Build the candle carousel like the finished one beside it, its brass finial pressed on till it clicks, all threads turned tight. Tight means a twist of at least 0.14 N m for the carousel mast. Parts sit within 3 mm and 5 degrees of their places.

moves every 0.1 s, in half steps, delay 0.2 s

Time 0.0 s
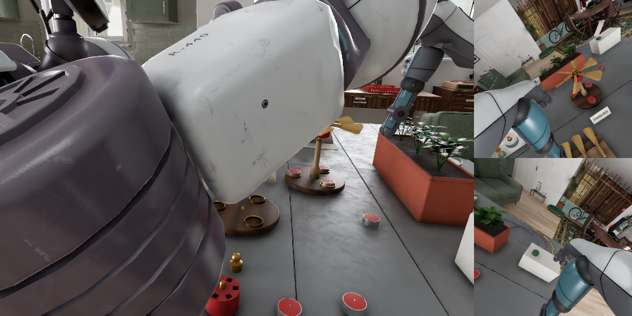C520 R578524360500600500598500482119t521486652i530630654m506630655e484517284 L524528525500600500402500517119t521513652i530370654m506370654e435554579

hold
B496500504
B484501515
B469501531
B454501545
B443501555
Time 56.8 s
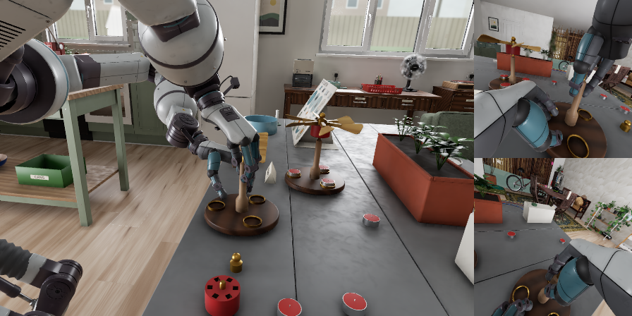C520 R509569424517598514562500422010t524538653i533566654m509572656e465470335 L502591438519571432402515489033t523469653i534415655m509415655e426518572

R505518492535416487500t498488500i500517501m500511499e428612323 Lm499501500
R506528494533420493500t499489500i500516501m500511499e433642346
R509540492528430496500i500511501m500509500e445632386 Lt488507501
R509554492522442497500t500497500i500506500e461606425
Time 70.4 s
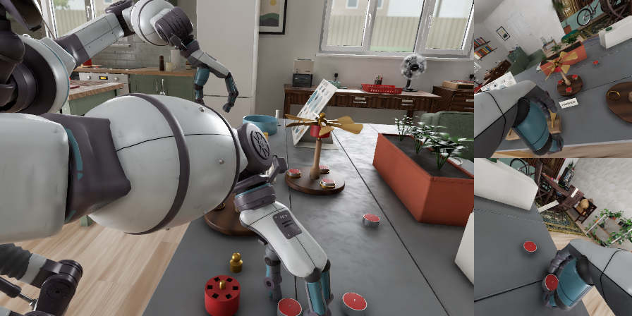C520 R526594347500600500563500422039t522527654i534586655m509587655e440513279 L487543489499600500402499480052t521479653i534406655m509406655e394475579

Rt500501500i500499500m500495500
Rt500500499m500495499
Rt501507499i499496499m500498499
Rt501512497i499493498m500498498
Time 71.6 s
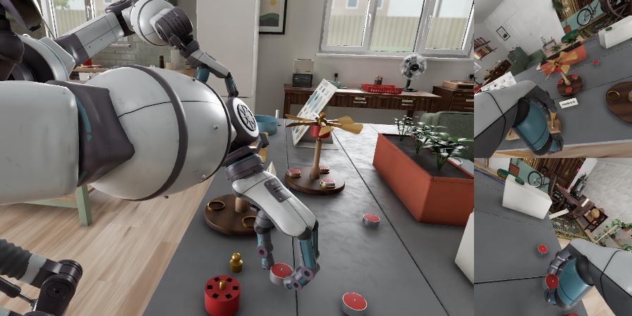C520 R523585362500600500576500436030t521531653i534582655m509582655e443509282 L487543489499600500402499480052t521479653i534406655m509406655e394475579

R474500625501454502500t501513497m500494498e542490547
R478498627503454501500e544488550 Le499500498
R475510616502458499500e544498553
R482516600502464499500e538502544
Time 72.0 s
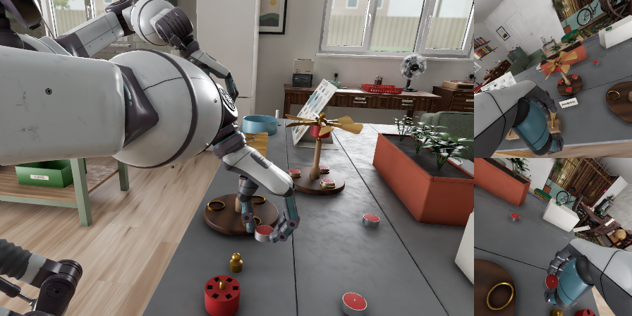C520 R519582383499600499591500460030t521531653i534581655m509582654e451505291 L487543489499600500402499480052t521479653i534406655m509406655e394475579

R484530570501474502500e531512533
R494518535503486501500e513508516
hold
Rt501509499i499494499m500496499
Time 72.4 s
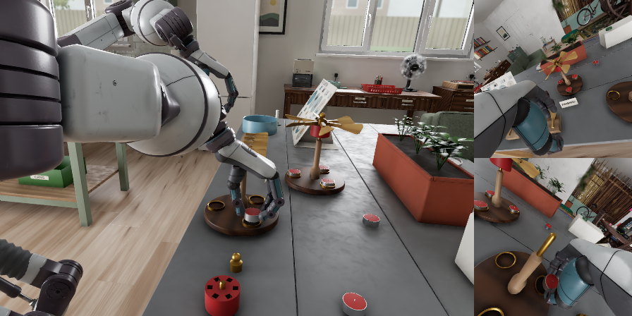C520 R514584406500600499599500486030t521531653i534581655m509582654e459505300 L487543489499600500402499480052t521479653i534406655m509406655e394475579

hold
R500500500
Rt502510498i499494498
R500502500
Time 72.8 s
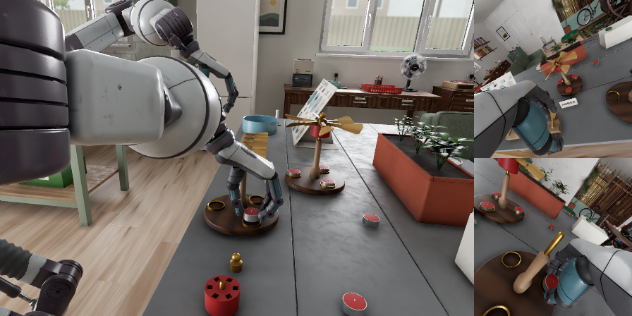C520 R514586408500600500599500490030t521531654i534581655m509582654e460506300 L487543489499600500402499480052t521479653i534406655m509406655e394475579

R502506499503500501500
R502510499
R502514499
R500514500
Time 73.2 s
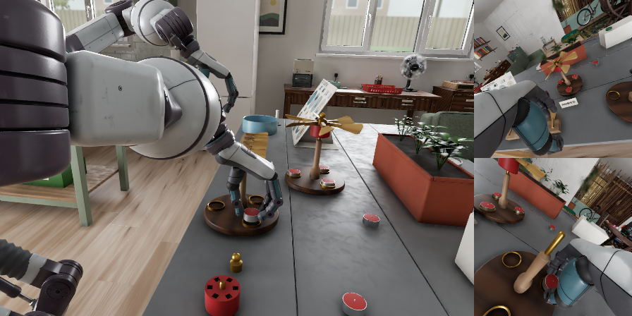C520 R514586408500600501599500490030t521531654i534581655m509582654e459506300 L487543489499600500402499480052t521479653i534406655m509406655e394475579

R500512500
R500508500
R500506500
Rt501512497i499493498
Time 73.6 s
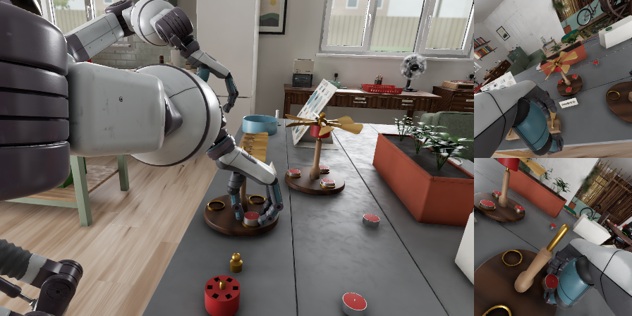C520 R514589408500600501599500490030t521531654i534581655m509581654e460508300 L487543489499600500402499480052t521479653i534406655m509406655e394475579

Rt501513497
Rt501514497i499492498m500496499
hold
hold
hold
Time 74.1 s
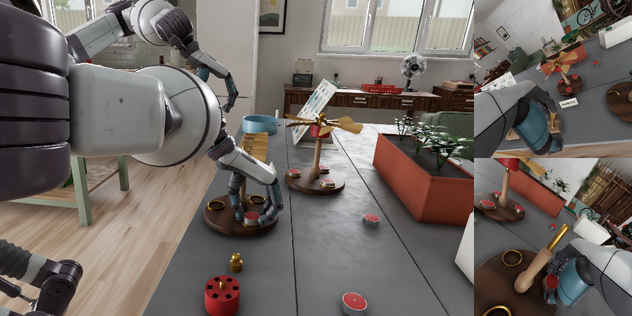C520 R514589408500600501599500490030t521531653i534581655m509581654e460508300 L487543489499600500402499480052t521479653i534406655m509406655e394475579

hold
hold
R499506498
hold
hold
R500506500
R500504500
R500506500
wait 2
Rt501510498i499495499m499497500
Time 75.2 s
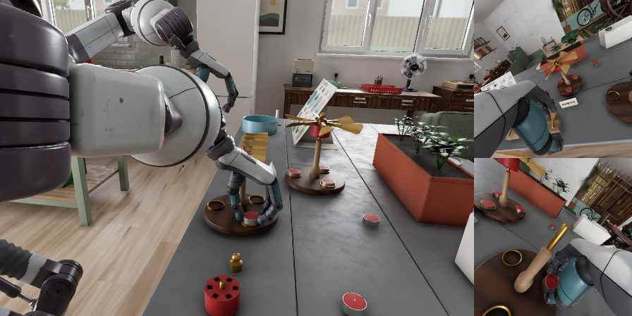C520 R514589408500600501599500490029t521531653i535581655m509581654e460508300 L487543489499600500402499480052t521479653i534406655m509406655e394475579

Rt500504500i500498500m500499500
Rt500499500i500501500m500501500
R502500499
R502478499t500500499m500502500
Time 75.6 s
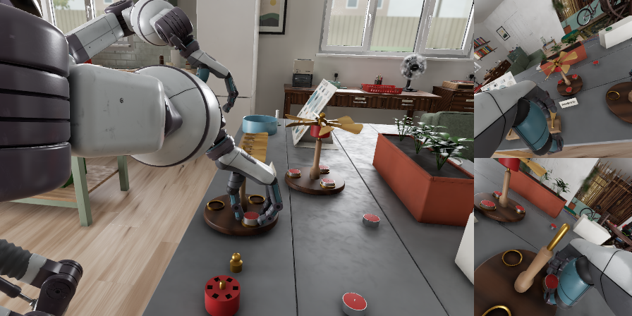C520 R514589408500600501599500490031t521530654i535581655m509581654e460508300 L487543489499600500402499480052t521479653i534406655m509406655e394475579

R510454501501498502500t500500499i500501500e492476498
R549458509500480500500t500497500i500503500m500503500e497476502
R594480515500462500500t500494500i500510499m500507500e502494503
R625500519500450500500t500492500i499511500m500510501e511508514
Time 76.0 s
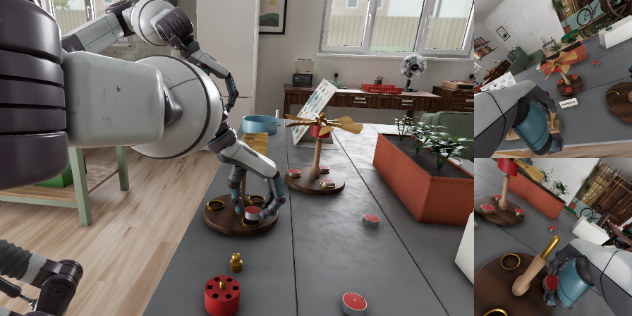C520 R516583409499600502600501491034t521528653i535583655m509583654e459506300 L487543489499600500402499480052t521479653i534406655m509406655e394475579

R633508518500448500500t500491500i499512500m500512501e519512521
R636506519502446499500t500495500e525514531
R633504518502448499500e533520543
R629502519502450496500e534522549
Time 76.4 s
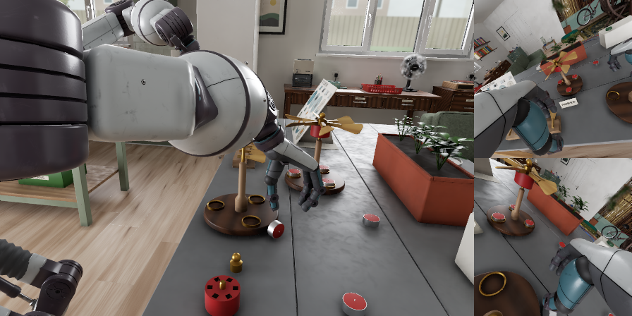C520 R540583412498600500597502525054t521520653i534595655m509594654e461506303 L487543489499600500402499480052t521479653i534406655m509406655e394475579

R625504516502450496500e542534561
R622506516502452496500e546544570
R620510515502454499500
R614508517501456497500e547578594
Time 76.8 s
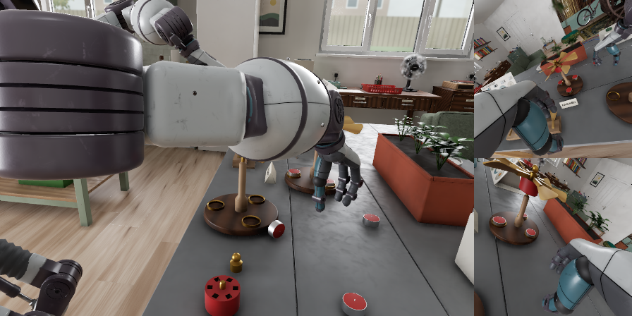C520 R565583416498600500582501557058t521519653i534597655m509597655e469510314 L487543489500600500402500480052t521479653i534406655m509406655e394474578

R602520514501460497500e543582606
R576528510501470497500
R539520505501484497500
R511506502
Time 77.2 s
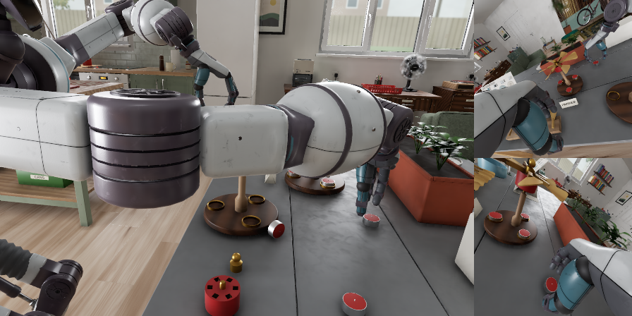C520 R587586419498600501562500579058t521519653i534597655m509597655e478524333 L487543489500600500402500480052t521479653i534406655m509406655e394475579

hold
hold
hold
hold
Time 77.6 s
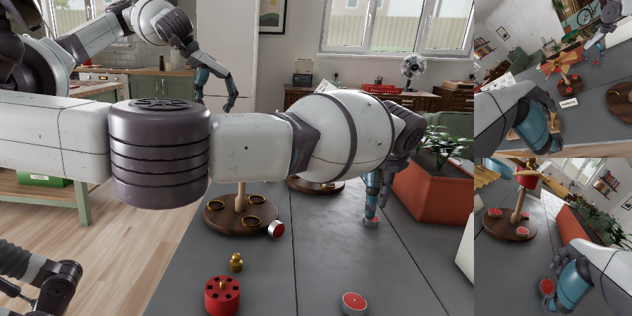C520 R590587419499600501558500581058t521519653i534597655m509597655e480528340 L487543489499600500402499480052t521479653i534406655m509406655e394475578

hold
R500502500
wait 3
R500518500t501505500i500497500m500497500
R500534500t501506500i500495500m500495500
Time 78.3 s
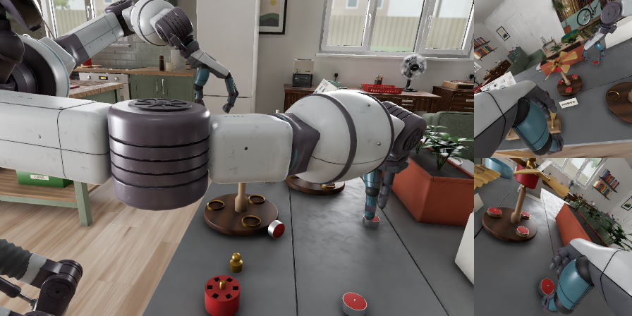C520 R590588420500600501558500581058t521519653i534597655m509597655e480528340 L487543489499600500402499480052t521479653i534406655m509406655e394475579

R500540500t500506500i500495500m500495500
R501526502t500504500i500495500m500495500
R500512500t500504500i500495500m500495500
Ri500495500m500495500
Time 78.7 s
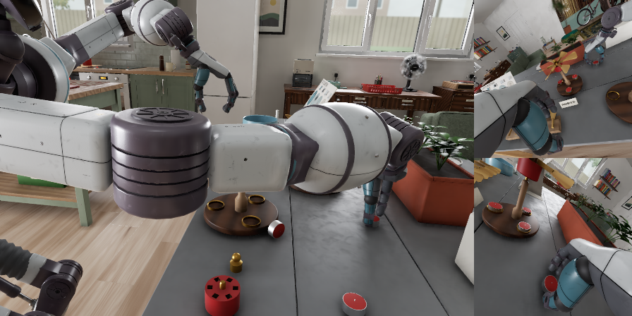C520 R590594420499600501558500581048t521524653i534593655m509592655e480531340 L487543489499600500402499480052t521479653i534406655m509406655e394475579

Rt500504500i500495500m500495500
R500500500t500504500i500495500m500495500
Rt500504500i500495500m500495500
Rt500504500i500495500m500495500
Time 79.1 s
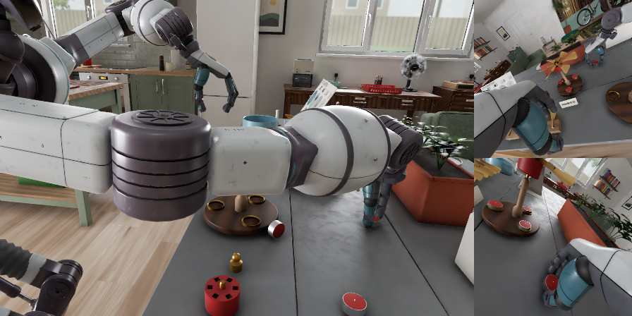C520 R590594420500600501558500581038t522528653i534587655m509586655e480532340 L487543489499600500402499480052t521479653i534406655m509406655e394475579

Rt500501500i500495500m500495500
Rt500502500i500499500m500499500
Rt500507498i499498499m500498498
Rt501512497i499497499m500497498
Rt501513497i499495499m500495498
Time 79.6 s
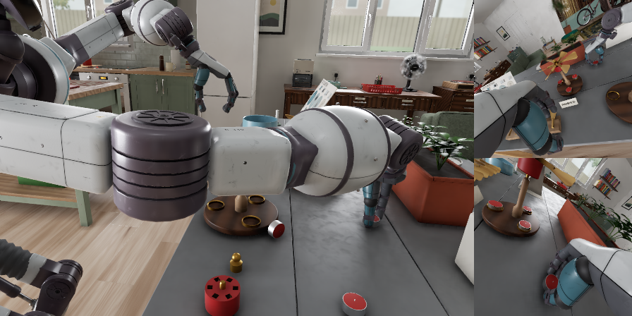C520 R590594420500600501558500581032t522529654i534582655m509582655e480532340 L487543489499600500402499480052t521479653i534406655m509406655e394475579

R499498498m499494499
Ri499494498m499494498
hold
Rm500494498
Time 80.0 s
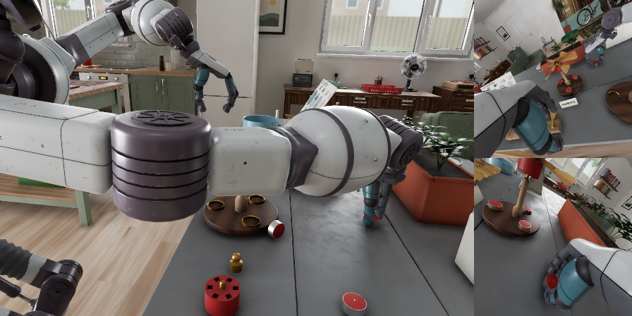C520 R590594419500600501558500581030t522532653i533583655m509583654e480532340 L487543489499600500402499480052t521479653i534406655m509406655e394475579

hold
hold
R488474503500494500500
R471448507500488500500e500470481
